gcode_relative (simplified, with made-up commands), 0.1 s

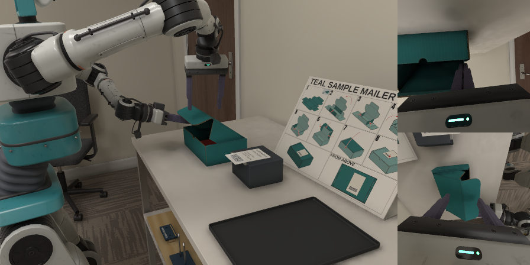R 537 -90 194, 7 27 -96, -92 39 4, 87. L 565 60 97, 94 -13 -31, 12 99 -7, 2. Base. Camera -4 -996 462, 47 82 -33, 86 -51 -5

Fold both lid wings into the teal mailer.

T1 G91 G1 X3.9 Y11.6 Z0.0 A-0.9 B2.5 C3.5 S87.0
T2 G91 G1 X0.0 Y0.0 Z0.0 A0.0 B0.0 C0.0 S0.5
